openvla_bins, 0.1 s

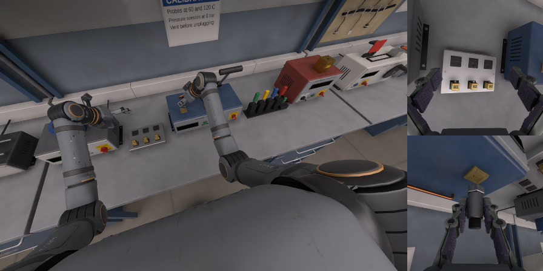R -107 -176 704, -51 12 85, -57 70 -43, 25. L -388 -78 646, 15 -4 99, 84 -52 -15, 106. Camera 697, 0 -52 -85

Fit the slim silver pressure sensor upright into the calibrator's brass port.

126 129 131 128 128 128 0 128 128 128 128 128 128 255
